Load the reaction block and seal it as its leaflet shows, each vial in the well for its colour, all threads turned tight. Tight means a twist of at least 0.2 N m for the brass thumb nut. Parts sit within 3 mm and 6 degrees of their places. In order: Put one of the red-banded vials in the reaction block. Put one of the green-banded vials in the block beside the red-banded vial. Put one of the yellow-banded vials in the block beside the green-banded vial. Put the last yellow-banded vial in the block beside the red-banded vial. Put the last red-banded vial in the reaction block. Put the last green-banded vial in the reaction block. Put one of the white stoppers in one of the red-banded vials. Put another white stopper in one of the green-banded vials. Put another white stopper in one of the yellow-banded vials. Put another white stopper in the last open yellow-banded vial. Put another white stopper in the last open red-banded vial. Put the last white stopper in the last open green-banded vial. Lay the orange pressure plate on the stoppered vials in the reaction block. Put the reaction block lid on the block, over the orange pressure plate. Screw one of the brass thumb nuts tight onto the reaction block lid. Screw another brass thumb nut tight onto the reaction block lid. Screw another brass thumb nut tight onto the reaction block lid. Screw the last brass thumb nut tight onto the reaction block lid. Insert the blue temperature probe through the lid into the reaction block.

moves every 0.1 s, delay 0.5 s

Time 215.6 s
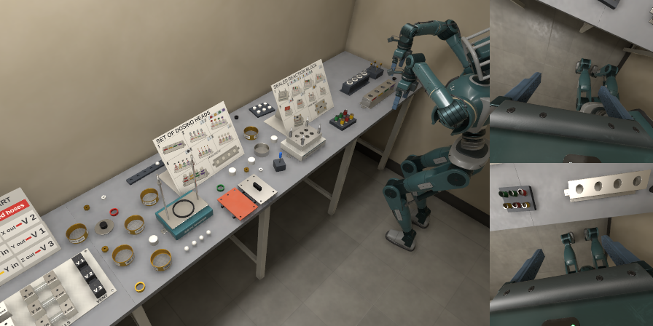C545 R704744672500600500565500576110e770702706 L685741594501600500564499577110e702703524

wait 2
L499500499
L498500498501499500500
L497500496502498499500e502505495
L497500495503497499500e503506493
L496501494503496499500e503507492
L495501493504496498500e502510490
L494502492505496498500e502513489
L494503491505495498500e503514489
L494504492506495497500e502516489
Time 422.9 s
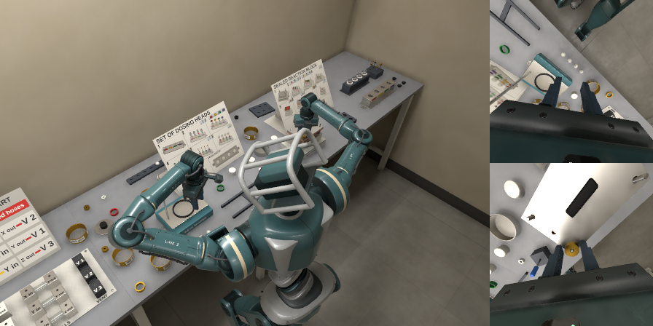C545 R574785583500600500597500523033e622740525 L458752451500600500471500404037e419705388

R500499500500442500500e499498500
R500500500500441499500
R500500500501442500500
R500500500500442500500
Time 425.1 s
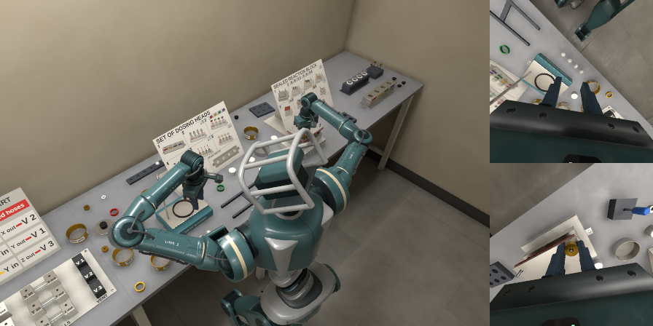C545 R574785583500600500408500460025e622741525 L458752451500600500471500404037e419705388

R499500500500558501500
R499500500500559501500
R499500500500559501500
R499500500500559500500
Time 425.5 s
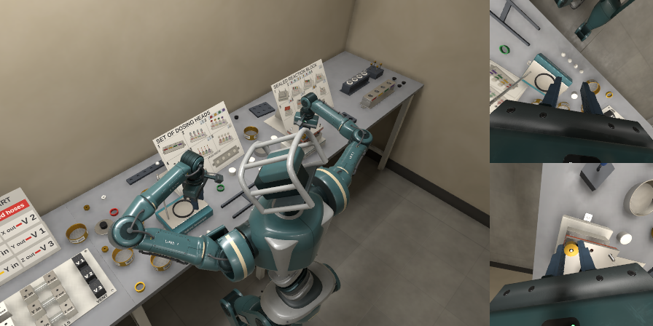C545 R574785583500600500409500541025e622740525 L458752451500600500471500404037e419704388

R499500500500559500500
R499500500500559501500e500498500
R499500500500558501500
R499500500500559501500
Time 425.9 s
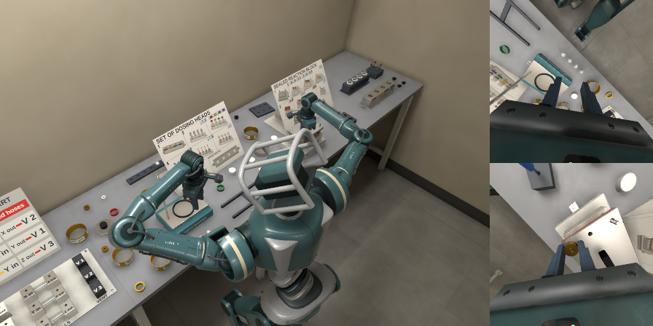C545 R574785583500600500474500597025e622740525 L458752451500600500471500404037e419705388

R499500500500559501500
R499501500500558501500
R499501500500559501500e500499500
R499501500500559501500
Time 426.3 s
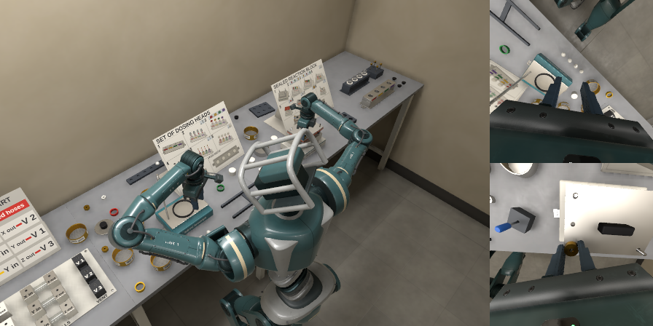C545 R574785583500600500559500581025e622740525 L458752451500600500471500404037e419705388

R499501500500558501500
R499501500500559501500
R499501500500559501500e501499499
R500501500500559501500
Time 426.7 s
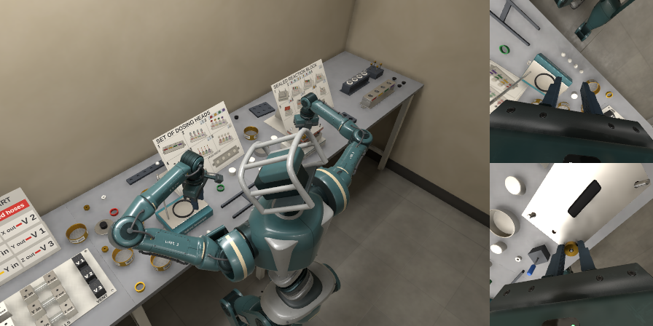C545 R574785583500600500600500506025e622741525 L458752451500600500471500404037e419705388

R500501500500560501500
R500501500500559501500
R500501500500559500500e500497499
R499501500500546500500
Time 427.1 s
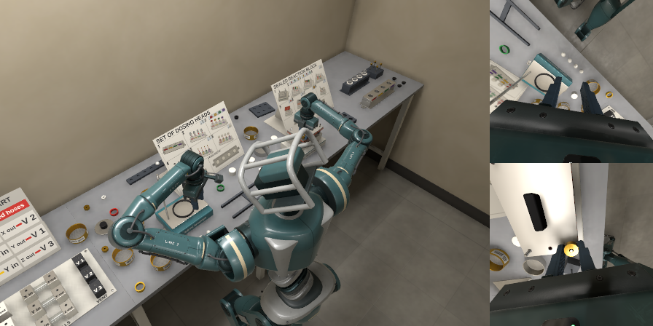C545 R574785583501600500568500427025e622740525 L458752451500600500471500404037e419705388

R499501500500523500500
hold
hold
R500500500500500500500
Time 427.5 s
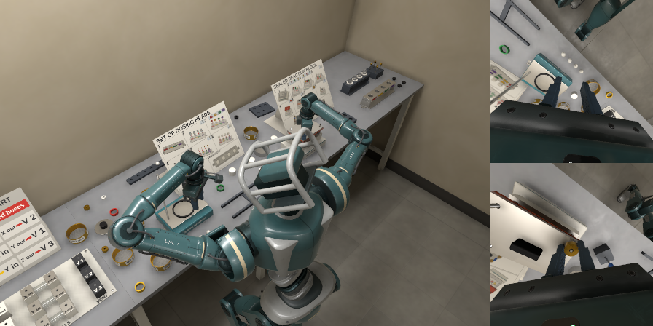C545 R574785583500600500486500401025e622741525 L458752451500600500471500404037e419704388

hold
hold
hold
R500500500500500500510
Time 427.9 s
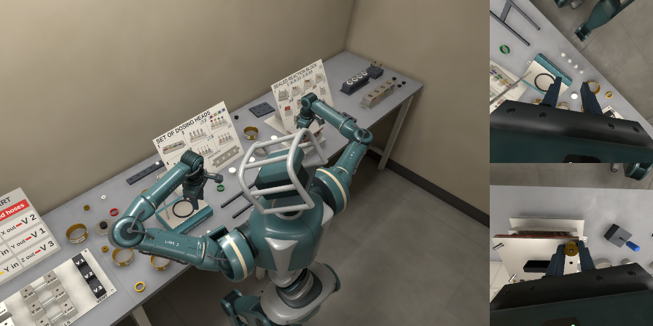C545 R574785583500600500446500416025e622740525 L458752451500600500471500404037e419705388

R500500500500500500508
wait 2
R500500500500498500500
R500500500500479500500
R500500500500456500500
R500501500500444500500
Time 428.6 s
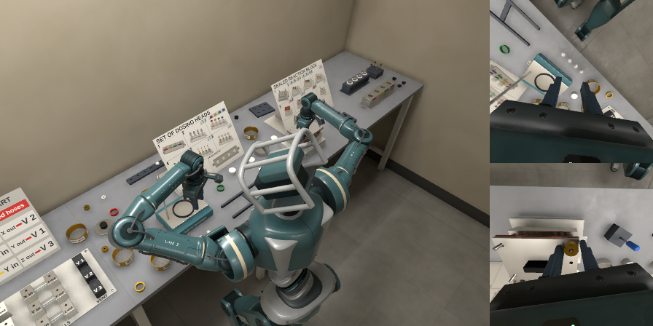C545 R574785583500600500446500416033e622740525 L458752451500600500471500404037e419705388

R500501500500441500500
R500500500500441500500
R500500500500441500500e500496499
R500500500500441500500
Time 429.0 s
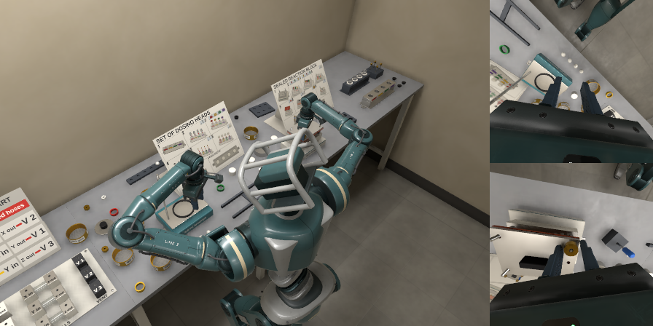C545 R574785583500600500466500406033e622740525 L458752451500600500471500404037e419705388

R500499500501442500500
R500500500500440500500
R500500500500440500500
R500501500500442499500
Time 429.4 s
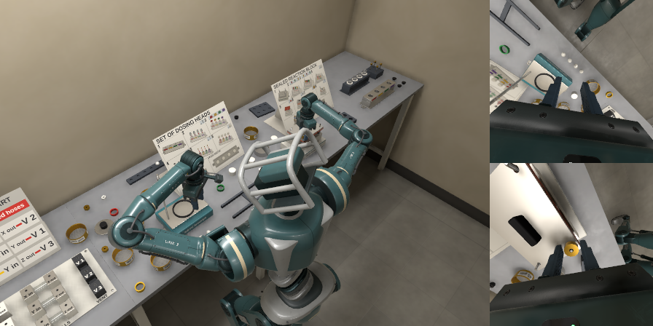C545 R574785583500600500551500414033e622741525 L458752451500600500471500404037e419705388

R500500500501442500500
R500500500500440500500e500496499
R500500500500441500500
R499499500501441500500
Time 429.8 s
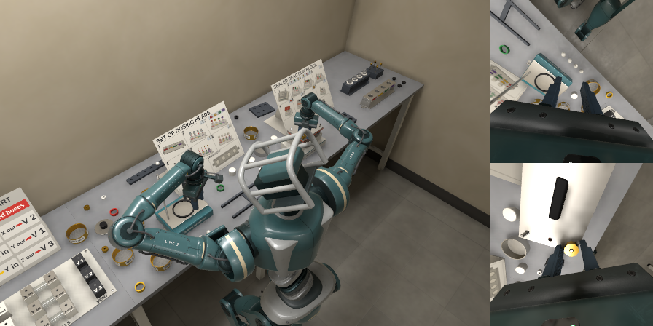C545 R574785583500600500599500486033e622740525 L458752451500600500471500404037e419705388

R500501500500441499500
R501500500500441499500
R500500500500441500500
R500500500500441500500
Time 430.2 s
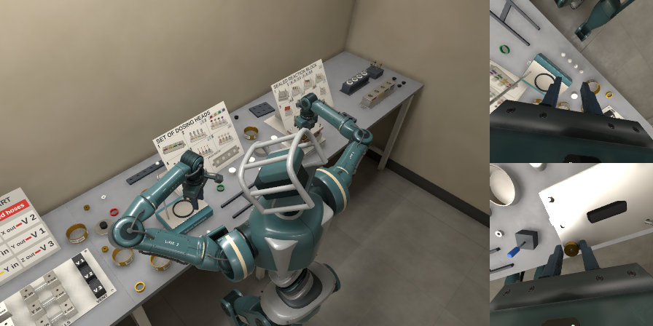C545 R574785583500600500574500567033e622740525 L458752451500600500471500404037e419705388

R500500500500441500500e500499500
R500500500501441500500
R500500500501442500486
R500500500500461500500
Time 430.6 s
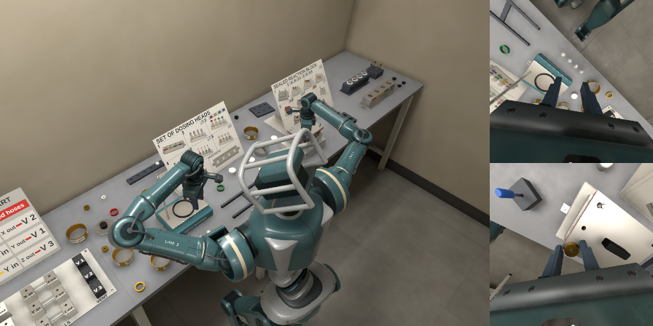C545 R574785583500600500494500600033e622740525 L458752451500600500471500404037e419705388

R500500500500484500500
hold
R500500500500502500500
R500500500500521500493
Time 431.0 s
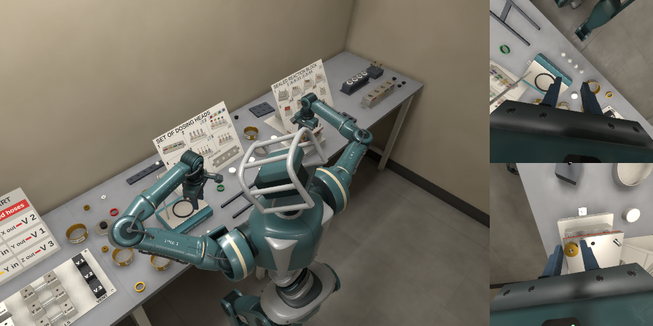C545 R574785583500600500419500558033e622740525 L458752451500600500471500404037e419704388

R500500500500543500500e499497500
R500500500500555500504
R500500500500558500500
R500500500500560501500
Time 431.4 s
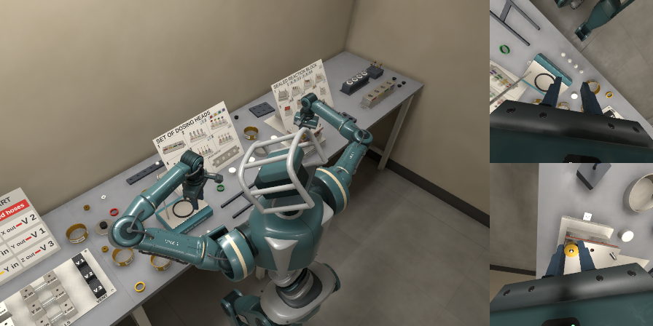C545 R574785583500600500407500537025e622741525 L458752451500600500471500404037e419704388

R500500500500560501500
R500500500500559500500e499496500
R500500500499559500500
R500500500499559500500
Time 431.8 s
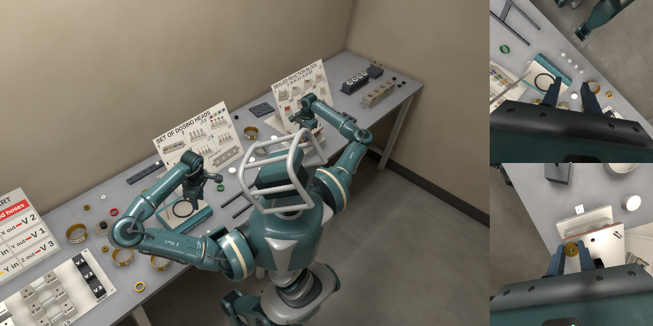C545 R574785583500600500448500585024e622740525 L458752451500600500471500404037e419705388

R500500500500558500500
R500500500500559501500
R500500500500559501500
R500500499500559500500
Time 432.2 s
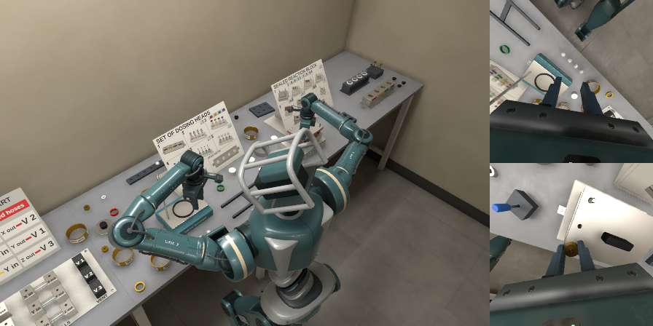C545 R574785583500600500534499594024e622740525 L458752451500600500471500404037e419705388

R499500499500559500500e500496499
R499500499500559501500
R499500499500558501500
R499500499500558501500
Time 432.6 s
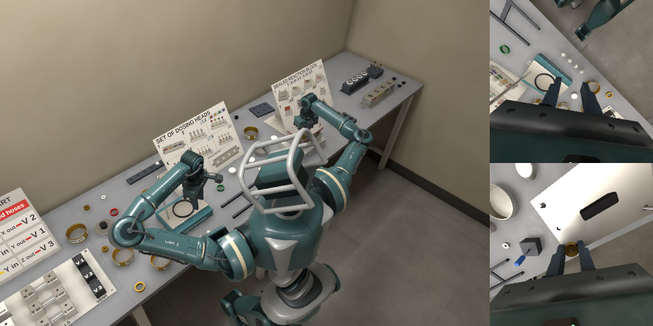C545 R574785583500600500594500533024e622740525 L458752451500600500471500404037e419705388

R499500500500559501500
R500500500500485500490
hold
R500500500
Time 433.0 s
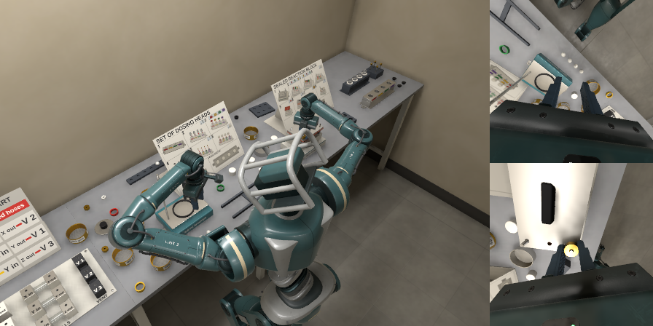C545 R574785583500600501585500448024e622740525 L458752451500600500471500404037e419705388

R500500500500496500504
hold
R500500500500500500510
R500500500500500500509
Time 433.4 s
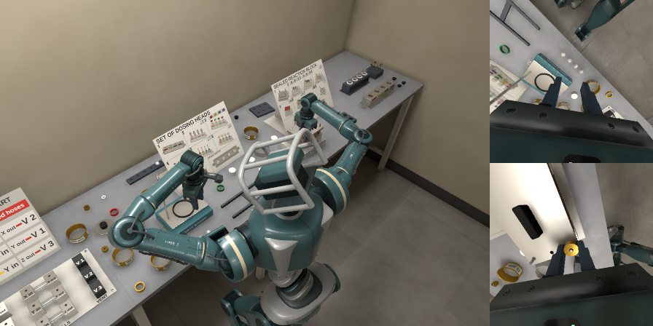C545 R574785583500600500567500426024e622740525 L458752451500600500471500404037e419705388

hold
hold
R500497500 L497497500500499500500
R500488500 L488489499500496500500
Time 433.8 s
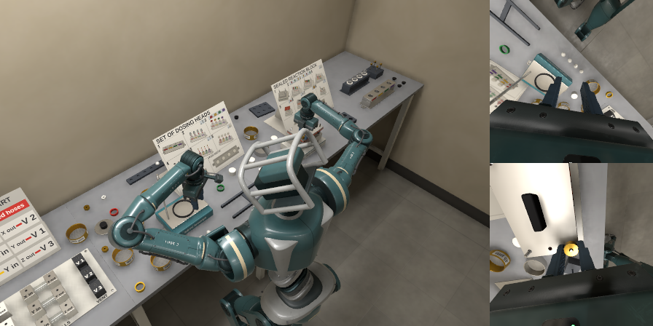C545 R574785583500600500574500433029e622740525 L458752451500600500471500404037e419705388

R500479500 L476484498500488500500
R500474500 L464488497500475500500
R500473500 L456494496500464500500
R500478500e496491502 L454498496500459500500
R500484500 L455500496500458501500
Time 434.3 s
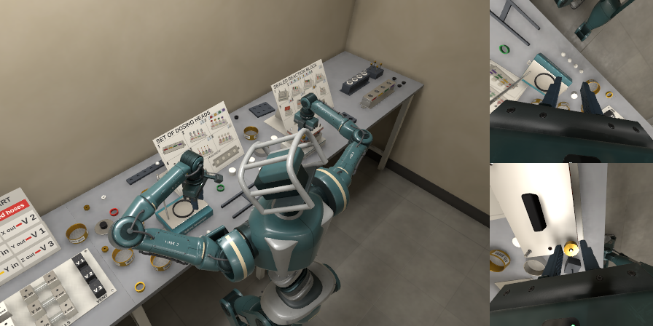C545 R574785583500600500574500433033e622740525 L458752451500600500472500404037e419705387

L455500496500458501500
R500499500 L455500496499459500500e501505491
R500500500 L455500496499459500500e501502494
L454500496500458501500e500502496
